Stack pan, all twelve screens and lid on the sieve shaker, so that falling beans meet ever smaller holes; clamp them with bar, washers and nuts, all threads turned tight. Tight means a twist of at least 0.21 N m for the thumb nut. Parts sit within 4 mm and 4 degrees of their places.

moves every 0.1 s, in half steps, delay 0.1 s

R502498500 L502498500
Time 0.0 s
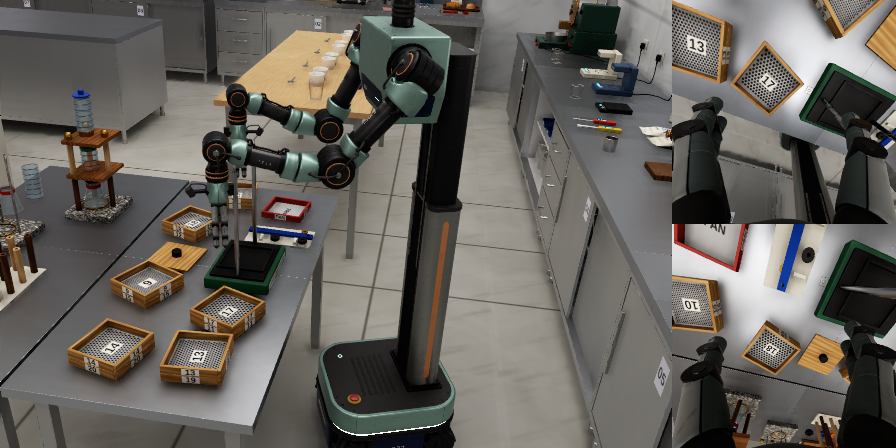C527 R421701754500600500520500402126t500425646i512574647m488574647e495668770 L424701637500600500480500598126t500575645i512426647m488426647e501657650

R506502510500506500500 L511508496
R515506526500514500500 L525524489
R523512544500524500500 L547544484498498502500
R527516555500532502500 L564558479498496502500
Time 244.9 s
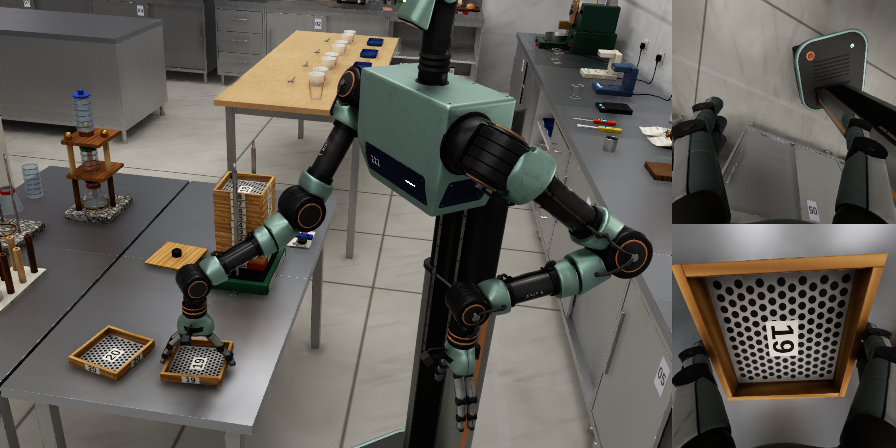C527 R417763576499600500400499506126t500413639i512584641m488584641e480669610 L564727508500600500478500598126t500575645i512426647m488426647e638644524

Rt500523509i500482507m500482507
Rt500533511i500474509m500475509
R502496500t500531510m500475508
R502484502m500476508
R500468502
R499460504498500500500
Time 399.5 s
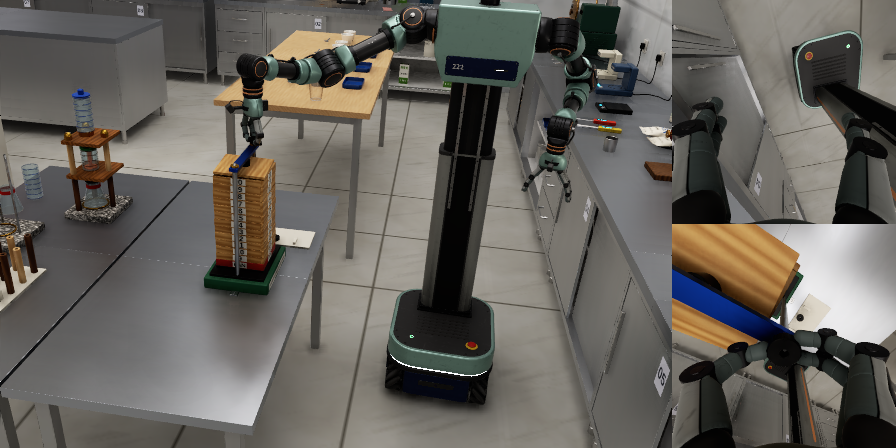C527 R438668718500600500467500594022t500478629i512517630m488518631e492621775 L686716758500600500411500546126t500575645i512426647m488426647e721632824

R502498500500618500500
R502498500500610500500
R502498500500568500500
R502498500500526500500
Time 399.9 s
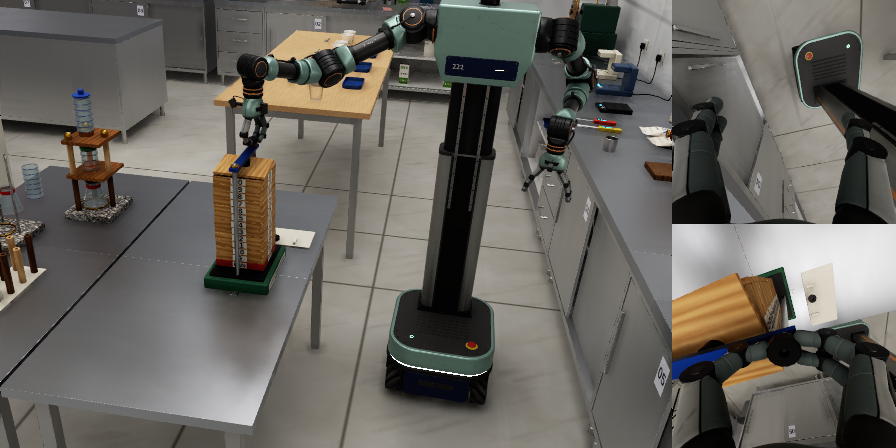C527 R438668718500600500544500590022t500478629i512517630m488518631e492621775 L686716758500600500411500546126t500575645i512426647m488426647e721632824

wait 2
Rt500507497i500493498m500492497
Rt500503499i500498499m500497499
Rt500499500i500501500m500501500
R502498500500492500500t500498500i500502500m500502500
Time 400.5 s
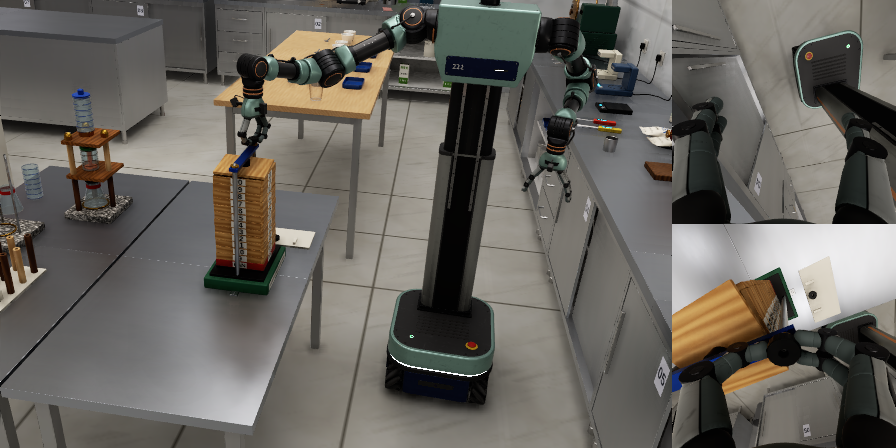C527 R438668718500600500548500587023t500478629i512518630m488518631e492621775 L686716758500600500411500546126t500575645i512426647m488426647e721632824

R502498500500452500500t500497500i500503500m500503500
R502498500500410500500t500496500i500504500m500504500
R502498500500388500500t500495500i500506500m500506500
R502498500500386500500t500498500i500506500
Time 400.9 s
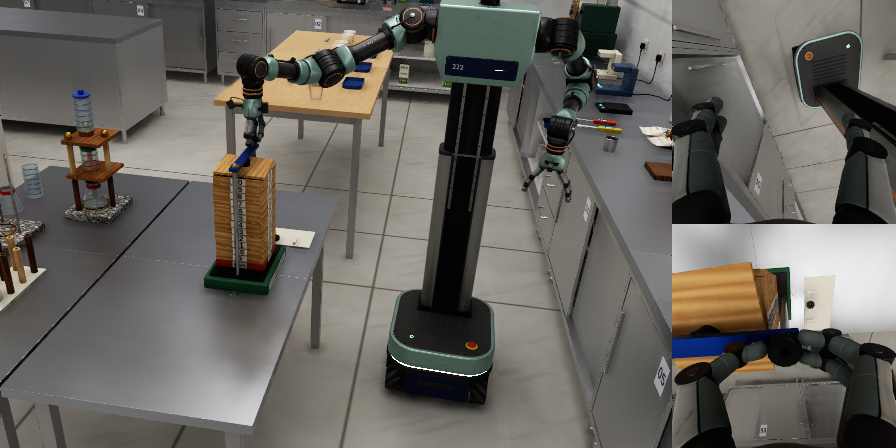C527 R438668717500600500507500600031t500474629i512522631m488522631e492621774 L686716758500600500411500546126t500575645i512426647m488426647e721632824

R503498503500386500500i500504500
R503496503500384500500t500501500i500501500
R502496502500382500500
R502496502500384500500
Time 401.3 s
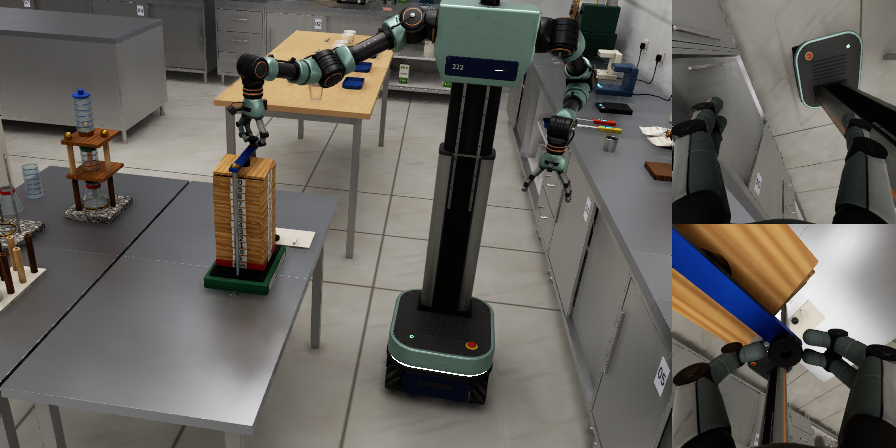C527 R438668717500600500431500572036t500473629i512526631m488526631e492621775 L686716758500600500411500546126t500575645i512426647m488426647e721632824

R502498500500384500500
R502498500500386500500
R504498501500386500500
R503496503500384500500
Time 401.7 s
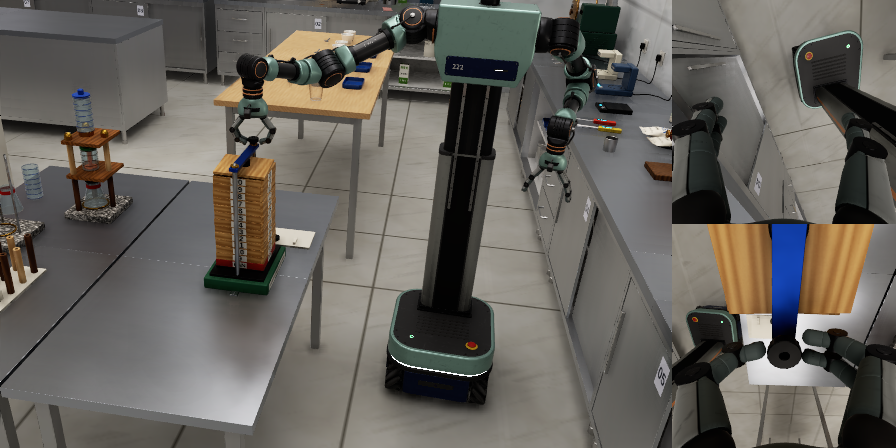C527 R438668717500600500400500496036t500473629i512526631m488526631e492621774 L686716758500600500411500546126t500575645i512426647m488426647e721632824

R502496502500384500500
R502496502500384500500
R502498502500384500500
R502498502500382500500
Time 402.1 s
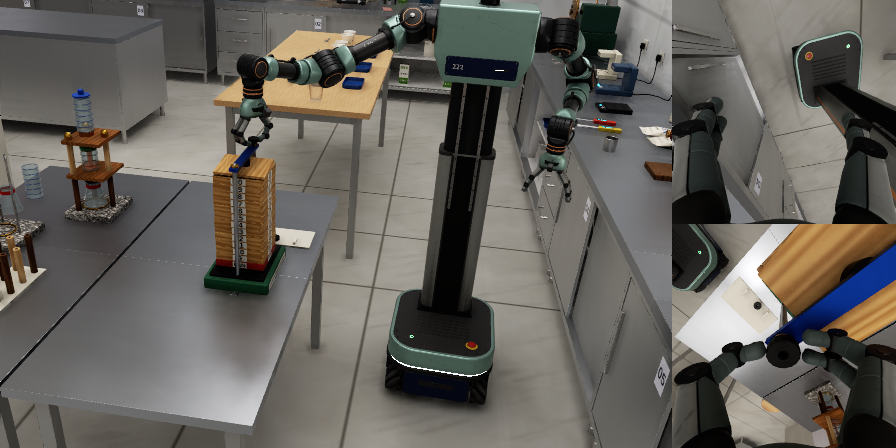C527 R438668717500600500437500423036t500473629i512526631m488526631e492621774 L686716758500600500411500546126t500575645i512426647m488426647e721632824

R503498503500384500500
R504496501500384500500
R502496500500386500500
R502498500500382500500
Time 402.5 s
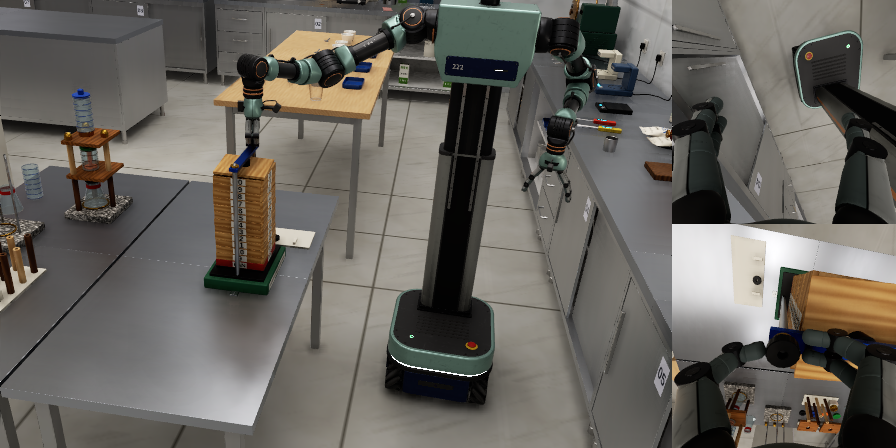C527 R438668717500600500516500401036t500473629i512526631m488526631e492622775 L686716758500600500411500546126t500575645i512426647m488426647e721632824

R503498503500384500500
R503498503500384500500
R502496502500384500500
R502496502500384500500
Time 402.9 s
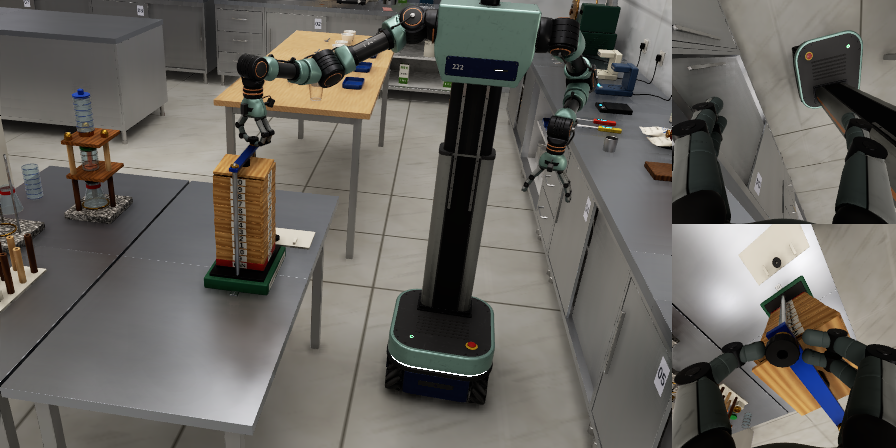C527 R438668717500600500584500446036t500473629i512526631m488526631e492621775 L686716758500600500411500546126t500575645i512426647m488426647e721632824

R502496500500384500500
R502498500500384502500
R504498501500384502500
R503498503500394500500
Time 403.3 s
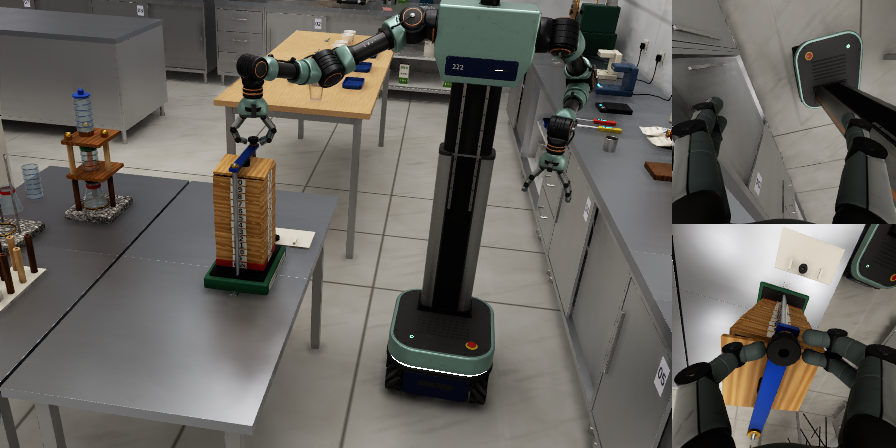C527 R438668717500600500596500527036t500473629i512526631m488526631e492621775 L686716757500600500411500546126t500575645i512426647m488426647e721632824

R502496502500430500500
hold
hold
R502498502500500500500
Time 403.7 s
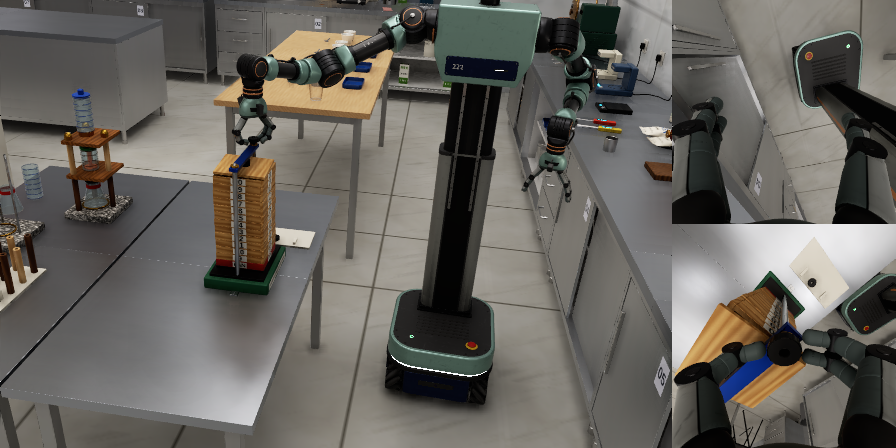C527 R438668717500600500578500563036t500473629i512526631m488526631e492621775 L686716758500600500411500546126t500575645i512426647m488426647e721632824

hold
hold
Rt500505500i500496500m500495499
R504496501i500495500m500494499
Rt500505500i500495500
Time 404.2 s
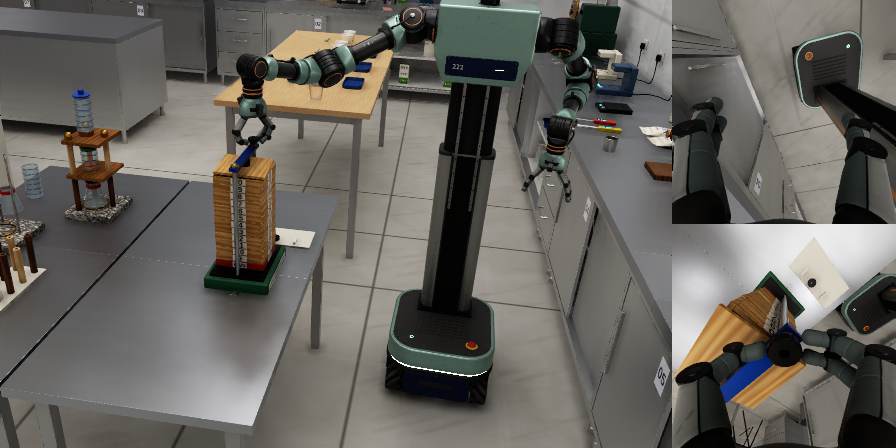C527 R438668717500600500578500563032t500475629i512524631m488524631e492621775 L686716758500600500411500546126t500575645i512426647m488426647e721632824

Ri500495500m500495500
R502498502502502500500t500497500i500495500m500495500
R503498503500510500500i500500499m500495500
R504498501500548502500i500501500m500498500
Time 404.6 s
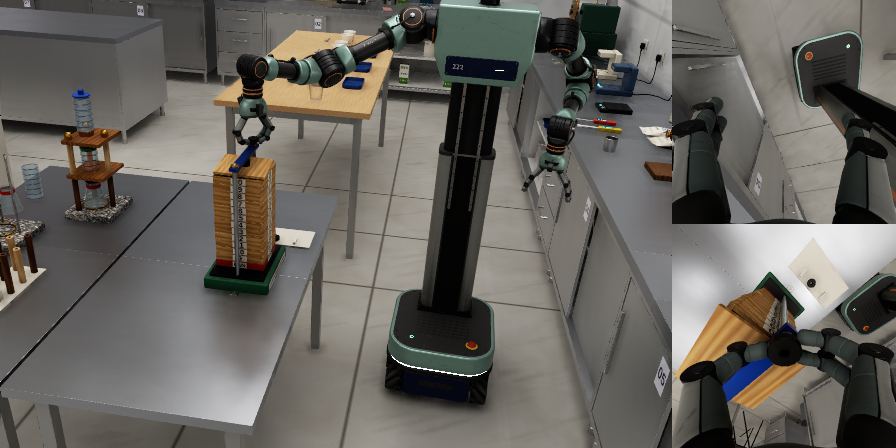C527 R438668717500600500578500562026t500477630i512520631m488518631e492621774 L686716758500600500411500546126t500575645i512426647m488426647e721632824

R502498500500588502500t500504499i500497499m500498499
R500498502500610500500t500509497i500494498m500496498
R500498502500616500500t500512495i500491496m500492496
R502498502500616500500t500507497i500495498m500494497
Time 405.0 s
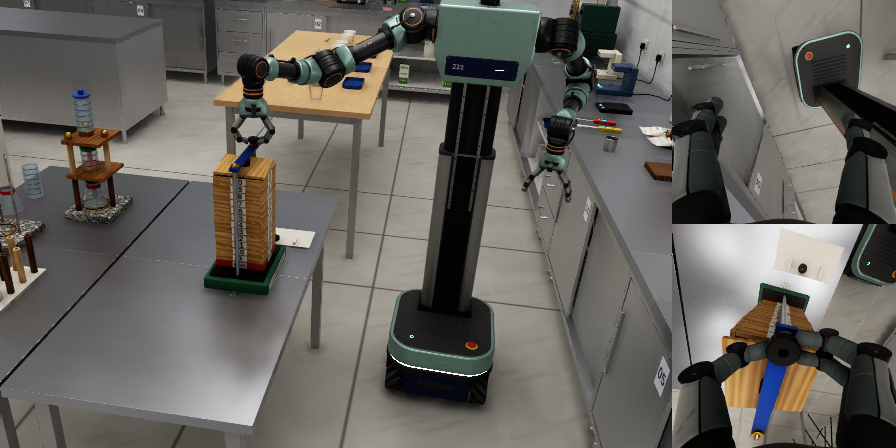C527 R438668717500600500600500503023t500478629i512518630m488517631e492622775 L686716758500600500411500546126t500575645i512426647m488426647e721632824

R503496503498614500500i500495498
R503496503498614500500
R503496503500614500500i500495498
R504496501500618500500t500507497i500494498m500494497
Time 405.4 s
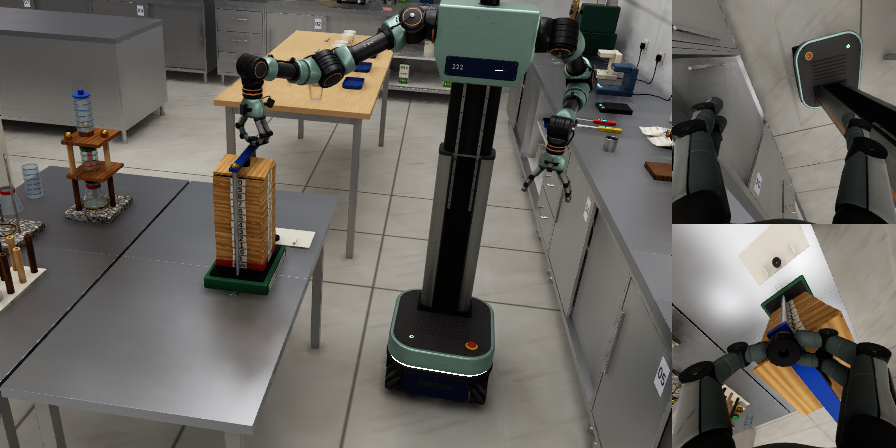C527 R438668717500600500570500428022t500478629i512518630m488517630e492621775 L686716758500600500411500546126t500575645i512426647m488426647e721632824

R506496501500618502500t500508496i500493497m500493496
R506496501500616502500
R506496501498616500500t500511495i500491497m500491496
R506496501498618500500
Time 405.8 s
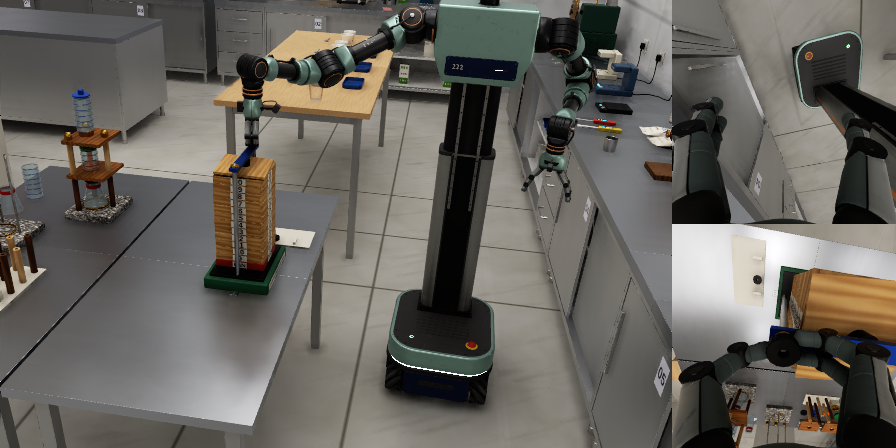C527 R438668718500600500492500400022t500478629i512518630m488517630e492622775 L686716758500600500411500546126t500575645i512426647m488426647e721632824

R506496499500614500500t500510496
R504496499500614500500
R504496499500614502500
R504498499500616502500
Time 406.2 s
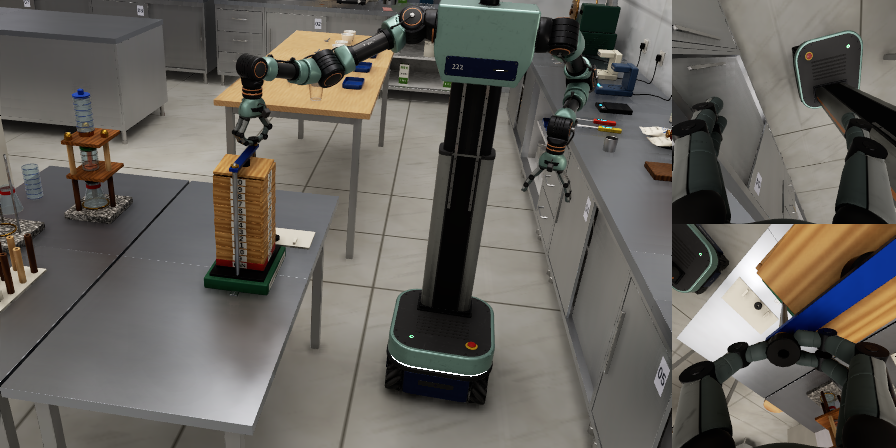C527 R438668718500600500420500439021t500479629i512517630m488516630e492621774 L686716758500600500411500546126t500575645i512426647m488426647e721632824

R504498499500616502500
R504498499498614500500
R505498497498616500500
R503498497500614500500
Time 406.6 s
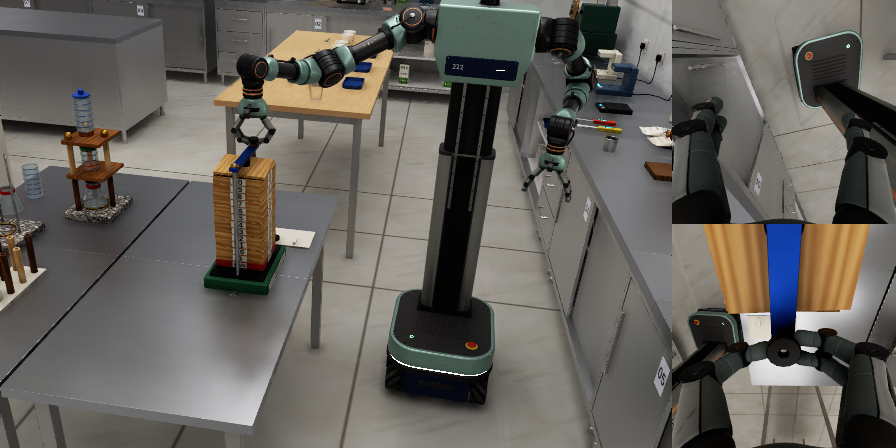C527 R438668718500600500402500519021t500479629i512517630m488517630e492621775 L686716758500600500411500546126t500575645i512426647m488426647e721632824

R502498498500616502500
R502498498500614502500
R502498498500616500500
R502498498500616500500
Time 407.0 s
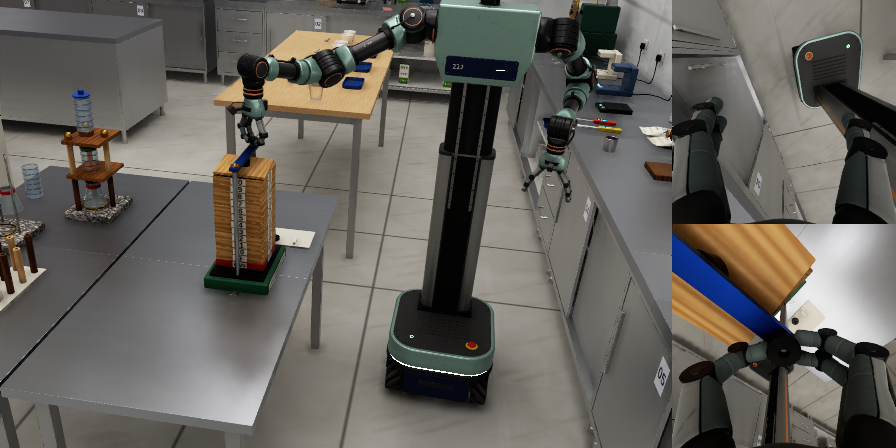C527 R438668718500600500448500586021t500479629i512517630m488517630e492622775 L686716758500600500411500546126t500575645i512426647m488426647e721632824

R502498498500616500500
R502498498500616500500
R502498498500608500500
R502498500500570502500
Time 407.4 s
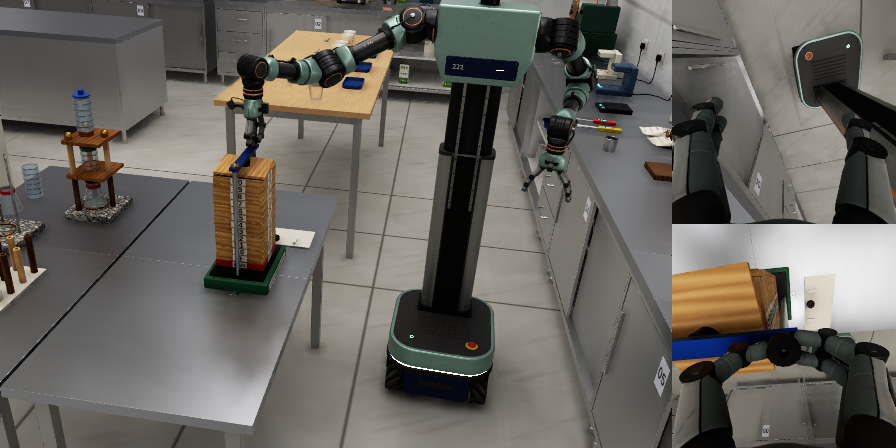C527 R439668718500600500529500596021t500479629i512517630m488517630e492622775 L686716758500600500411500546126t500575645i512426647m488426647e721632824

R502498500500526502500
R502498500500506500500
hold
hold
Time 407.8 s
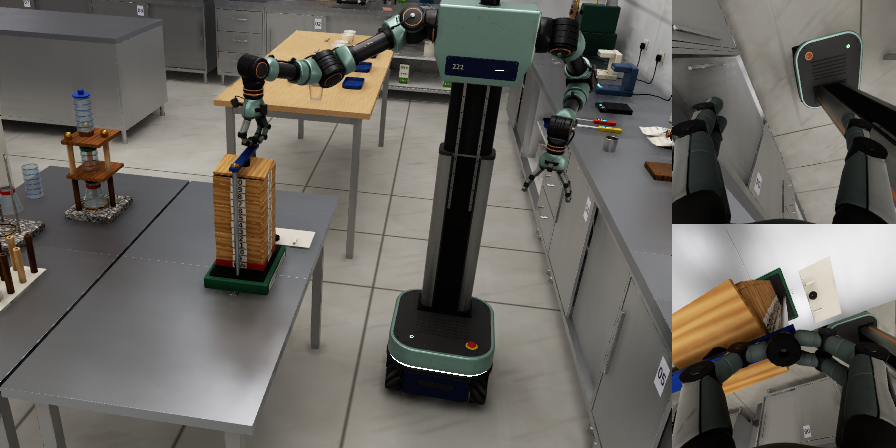C527 R438668718500600500549500587021t500479629i512517630m488517630e492622775 L686716758500600500411500546126t500575645i512426647m488426647e721632824

Rt500508497i500493497m500493498
R502498500500498500500t500503499i500497499m500498499
Rt500499500i500501500m500501500
R502498500500492500500t500498500i500502500m500502500
R502498500500454500500t500497500i500503500m500503500
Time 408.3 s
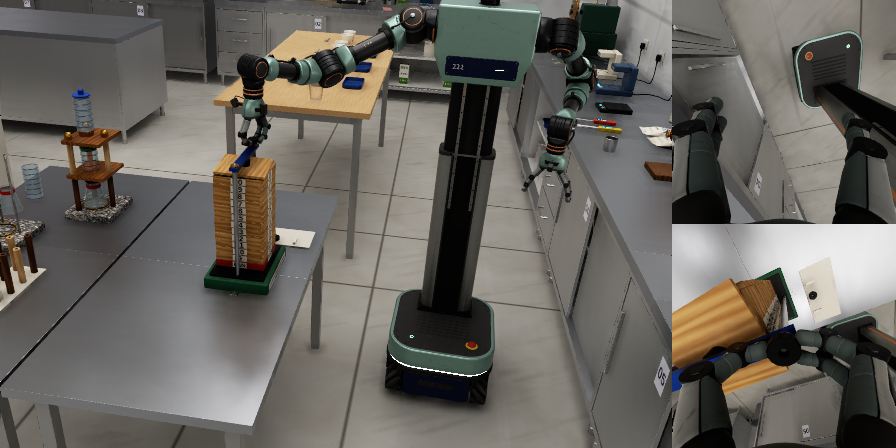C527 R438668718500600500547500588024t500477629i512519631m488518631e492622775 L686716758500600500411500546126t500575645i512426647m488426647e721632824

R502498500500412500500t500496500i500504499m500504499
R500498502500390500500t500494501i500506500m500507500
R500498502500386500500t500498500
R502498502500382500500i500503500m500504500
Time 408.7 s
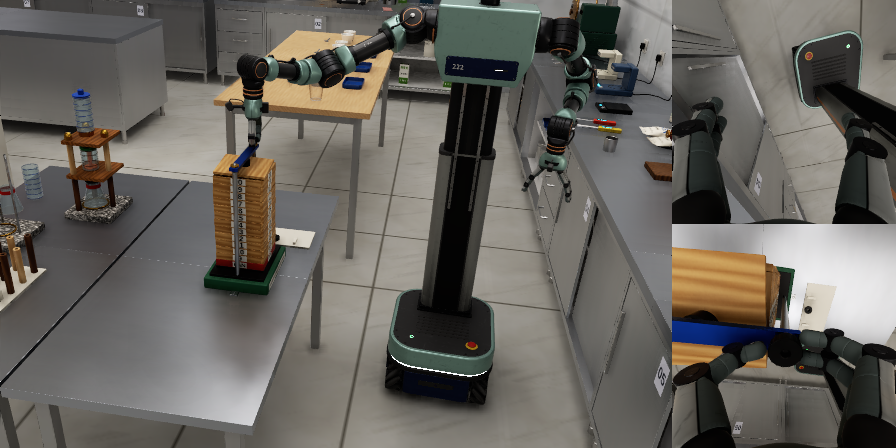C527 R438668717500600500487500599034t500473630i512524630m488523630e492622775 L686716758500600500411500546126t500575645i512426647m488426647e721632824

R504496501500386500500
R504496501500384500500
R502496500500386500500
R502498502500386500500
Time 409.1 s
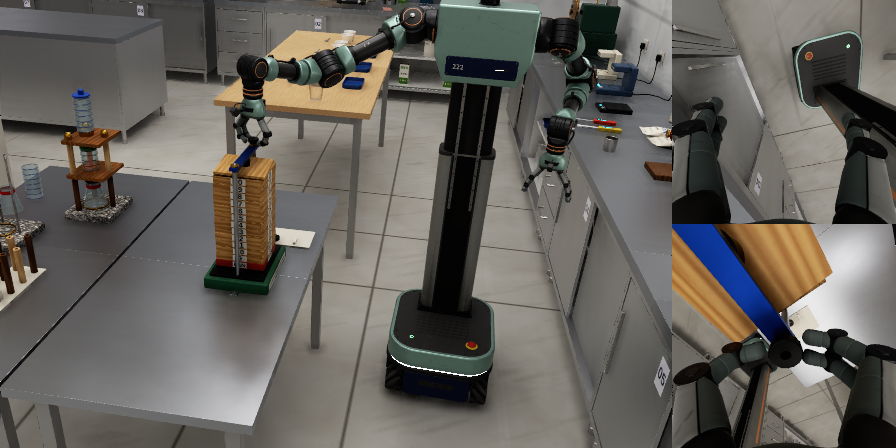C527 R438668717500600500417500556036t500473629i512526630m488526630e492622774 L686716758500600500411500546126t500575645i512426647m488426647e721632824

R502498502500384500500
R502496502500386500500
R503496503500388500500
R503496503500386500500
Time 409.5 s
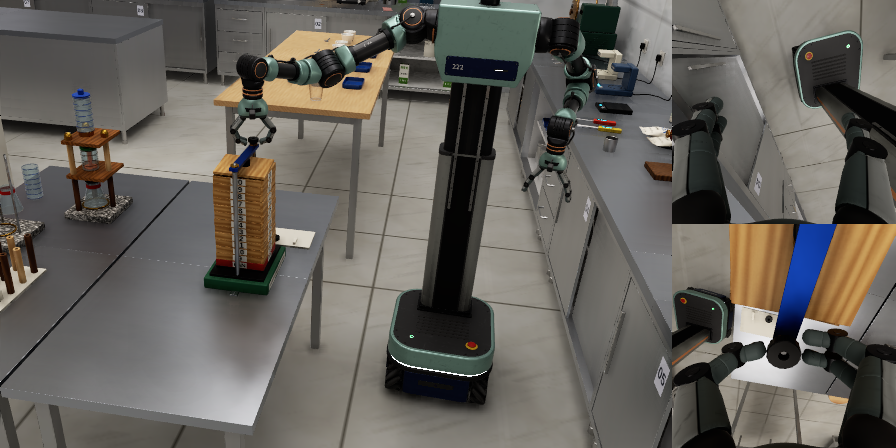C527 R438668717500600500403500477036t500473629i512526630m488526630e492621774 L686716758500600500411500546126t500575645i512426647m488426647e721632824

R502498502500384500500
R502498500500384500500
R504498501500384500500
R504496501500384500500
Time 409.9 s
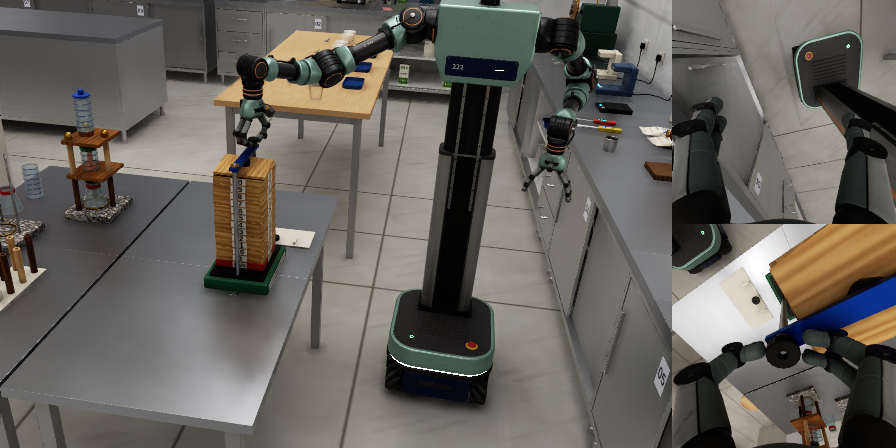C527 R438668717500600500452500412036t500473629i512526630m488526630e492621774 L686716758500600500411500546126t500575645i512426647m488426647e721632824

R502496502500384500500
R502496502500386500500
R502498502500386500500
R502498500500386500500
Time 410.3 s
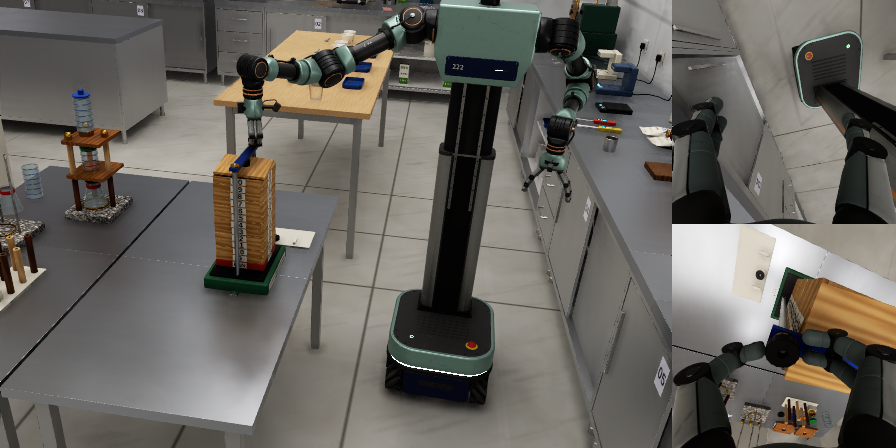C527 R438668717500600500534500406036t500473629i512526630m488526630e492621775 L686716758500600500411500546126t500575645i512426647m488426647e721632824

R502498500500388500500
R504496501500384500500
R503496503500392500500
R502496502500430500500
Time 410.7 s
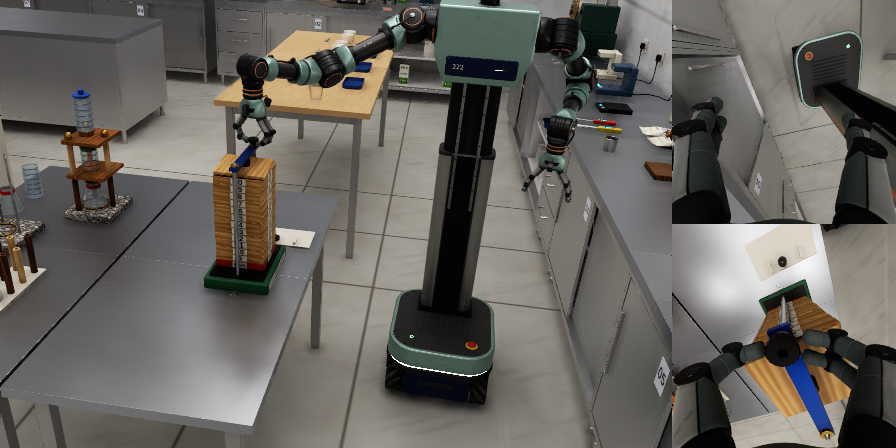C527 R438668717500600500592500461036t500473629i512526630m488526630e492621774 L686716757500600500411500546126t500575645i512426647m488426647e721632824

R502498502
R504498501500496502500
hold
hold
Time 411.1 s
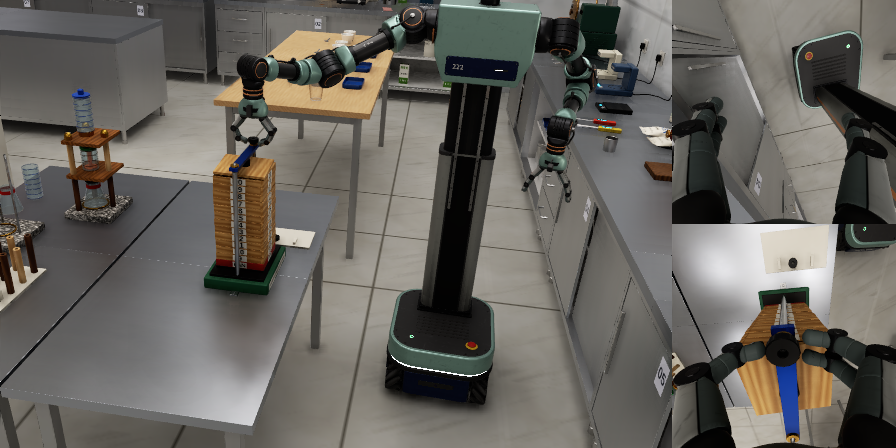C527 R438668717500600500598501481036t500473629i512526630m488526630e492622775 L686716758500600500411500546126t500575645i512426647m488426647e721632824

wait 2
Rt500507500i500495500m500495500
hold
R502496502500502498500i500495500m500495500
Rt500499499i500495500m500495500
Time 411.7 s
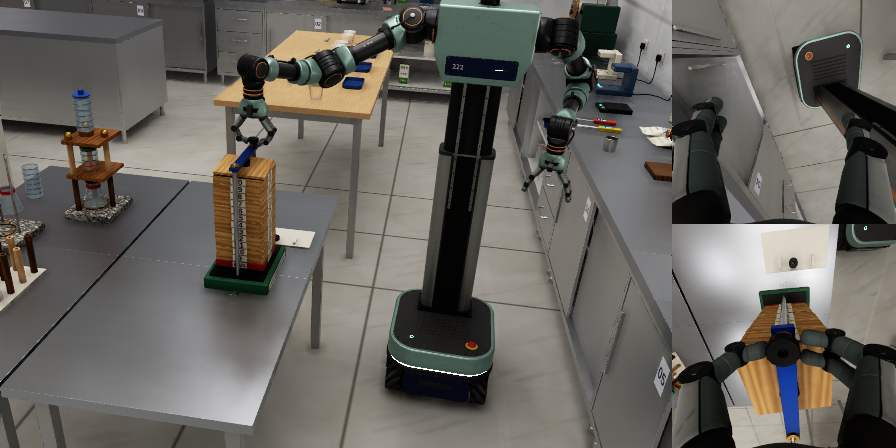C527 R438668717499600500598501481029t500476630i512523630m488523630e492622775 L686716758500600500411500546126t500575645i512426647m488426647e721632824

Ri500495500m500495500
R506498501500508502500i500500501m500495500
R504498501500548502500t500499500i500501500m500495500
R502496502500590500500t500501500i500499500m500500501
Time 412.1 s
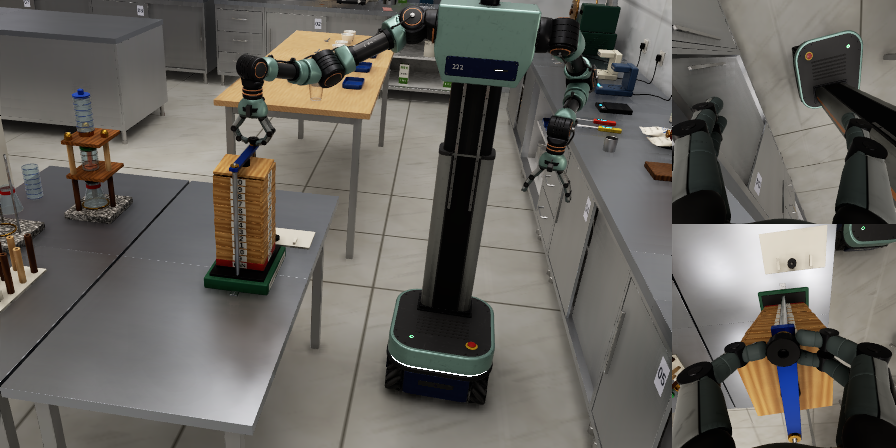C527 R438668717500600500598500478026t500475629i512519631m488518631e492622774 L686716757500600500411500546126t500575645i512426647m488426647e721632824

R502498502498612500500t500508498i500494498m500496498
R502498502500620500500t500513494i500489495m500491495
R502498502500620500500t500517491i500487493m500487492
R504496501500618500500t500513493i500488494m500490494
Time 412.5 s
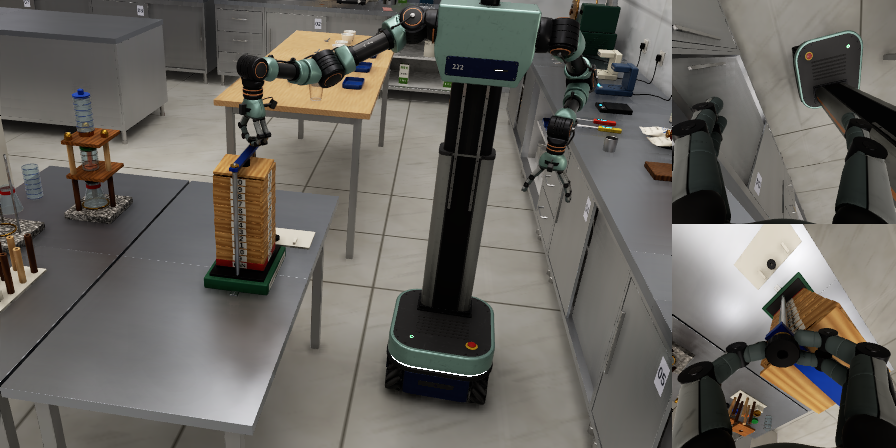C527 R438668717500600500557500418022t500478629i512518630m488516630e492621775 L686716758500600500411500546126t500575645i512426647m488426647e721632824

R504496501500616500500t500511495i500490496m500492496
R504496501500616500500t500511496m500492497
R504496501500616502500t500512495m500491497
R504496501500618502500i500489495m500490496
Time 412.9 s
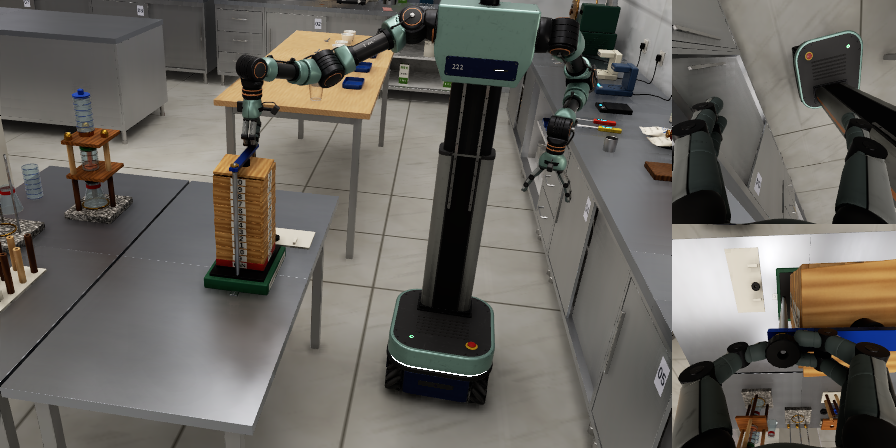C527 R438669718501600500476500403021t500478629i512517630m488516630e492621774 L686716758500600500411500546126t500575645i512426647m488426647e721632824

R504496501500620500500t500514493i500487495m500489495
R504496499500612500500t500515492i500486494m500488494
R504496499500590500500
R504496499500564500500i500486493
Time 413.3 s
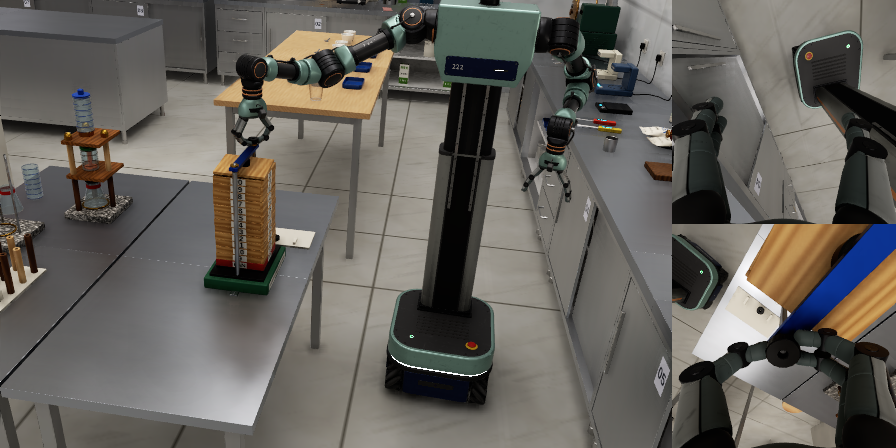C527 R438669718500600500411500454021t500478629i512517630m488515630e492621774 L686716758500600500411500546126t500575645i512426647m488426647e721632824

R504496499500552500500
R504496499500548502500
R504496499500548502500
R504496499500548500500
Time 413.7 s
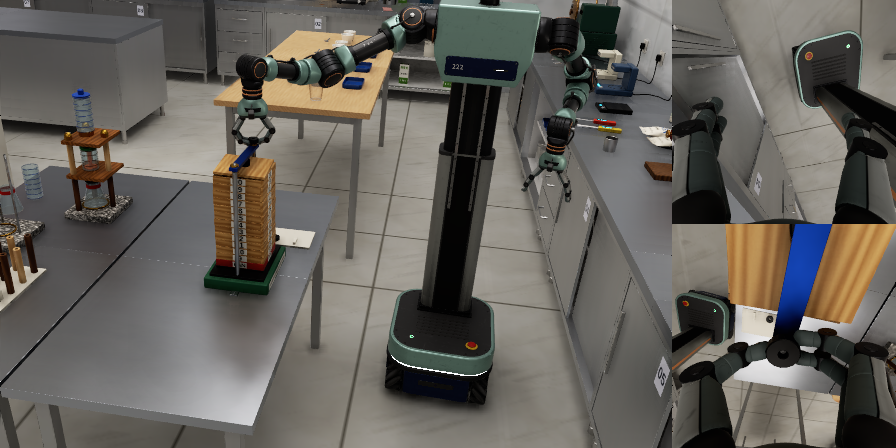C527 R438669718500600500400500493021t500479629i512517630m488516630e492621775 L686716758500600500411500546126t500575645i512426647m488426647e721632824

R504496499500550500500
R504496499500548500500
R504496499500550500500
R504496499500548500500
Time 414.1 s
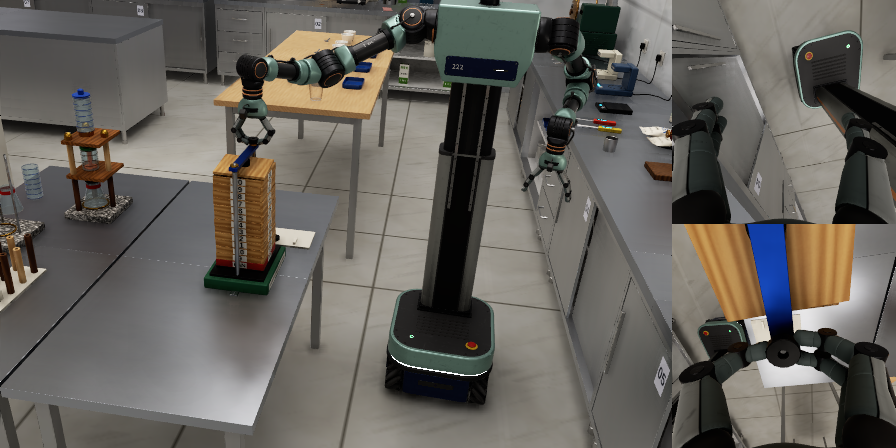C527 R438669718500600500404500527021t500479629i512517630m488516630e492622775 L686716758500600500411500546126t500575645i512426647m488426647e721632824

R505496497500536500500
R505496497500524500500
R503496497500518502500
R503496497500518502500
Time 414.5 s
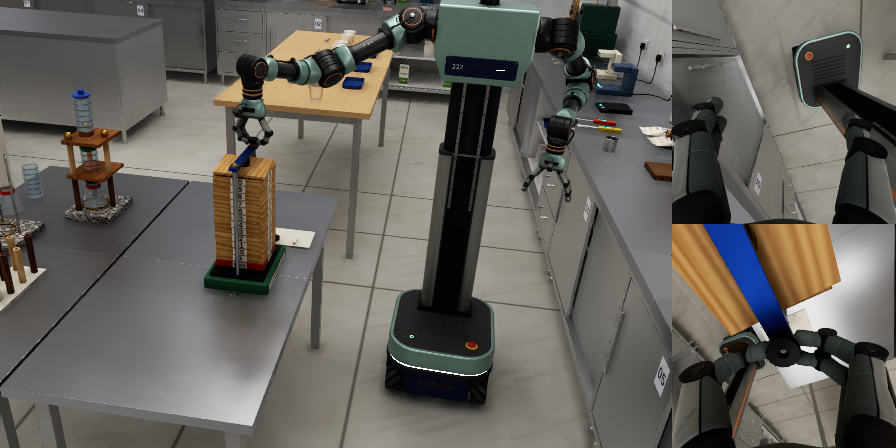C527 R438669718501600500414500551021t500479629i512517630m488516630e492621775 L686716758500600500411500546126t500575645i512426647m488426647e721632824

R503496497500518500500
R503496497500516500500
R503496497500516500500
R503496497500518500500
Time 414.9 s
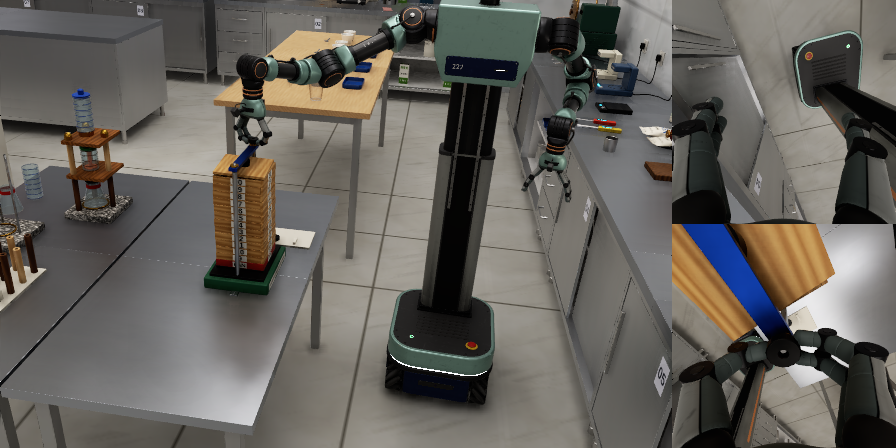C527 R438669718500600500420500561021t500479629i512517630m488516631e492622775 L686716758500600500411500546126t500575645i512426647m488426647e721632824

R503496497500518500500
R503496497500518500500
R503496497500518500500
R502498498500498500500
